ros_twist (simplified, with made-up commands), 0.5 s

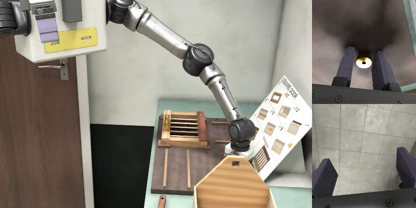R 502 -251 631, 13 6 -99, 93 -36 10, 94. L 575 406 38, 0 0 -100, 98 18 0, 30. Base. Camera 1348 -591 840, -72 56 -40, 61 79 2

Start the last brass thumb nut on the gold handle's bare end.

right_twist: {linear: {x: 0.000, y: 0.000, z: 0.000}, angular: {x: 0.00, y: 0.00, z: 0.00}}
right_gripper: {position: 0.094}
left_twist: {linear: {x: 0.000, y: 0.000, z: 0.016}, angular: {x: 0.00, y: 0.00, z: 0.00}}
left_gripper: {position: 0.000}
cmd_vel: {linear: {x: 0.000, y: 0.000}, angular: {z: 0.000}}
